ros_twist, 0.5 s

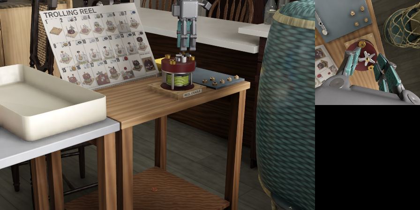R 560 -102 169, 1 -1 -100, -75 66 -1, 48. Camera -363 1101 473, 62 -71 -33, -75 -66 1

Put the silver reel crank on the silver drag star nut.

twist: {linear: {x: 0.122, y: -0.158, z: -0.027}, angular: {x: 0.00, y: 0.00, z: 0.55}}
gripper: {position: 0.040}
